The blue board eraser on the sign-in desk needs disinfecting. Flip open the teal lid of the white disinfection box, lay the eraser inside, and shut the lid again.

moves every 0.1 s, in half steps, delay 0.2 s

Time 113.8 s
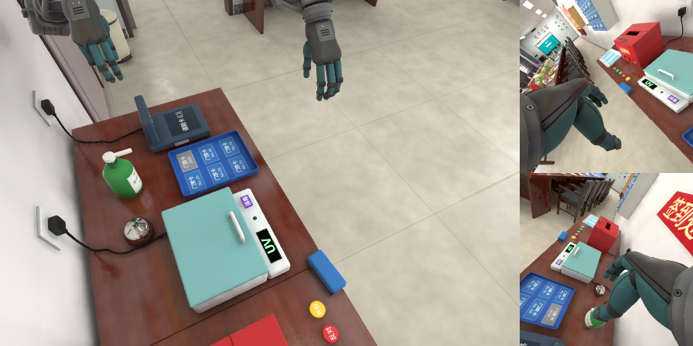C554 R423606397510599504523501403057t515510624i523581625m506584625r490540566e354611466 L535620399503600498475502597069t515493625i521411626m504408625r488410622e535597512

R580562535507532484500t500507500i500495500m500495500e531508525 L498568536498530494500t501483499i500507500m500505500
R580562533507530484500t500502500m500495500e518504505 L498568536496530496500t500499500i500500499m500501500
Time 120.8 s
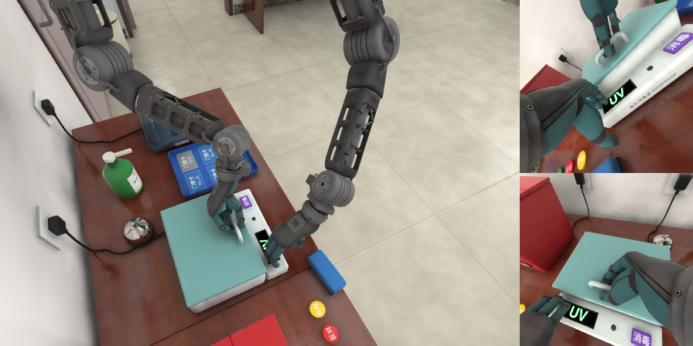C554 R488676331548581467415534461001t516540625i524561625m506551625r490540566e411607401 L519691321500597477590509542068t515494625i521410626m504413625r488412622e567598411

R500494500t504530482i497483493m498485490
R498488501501500497500t505533480i497481492m498483489r500500497e487498489 Li500510500
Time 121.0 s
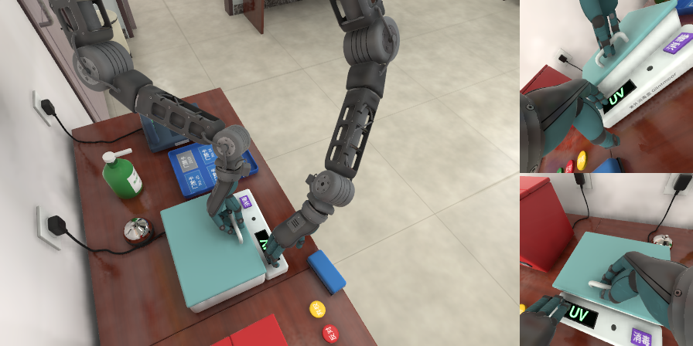C554 R488676331548581467415534461000t516542624i524560625m506551625r490540566e411607401 L519691321500597477590509542068t515494625i521410626m504413625r488412622e567598411

R496480497t504532480i497481491r500500497 Li500511500
R495476498501500497500t504534478i496479490m498486491r500500497
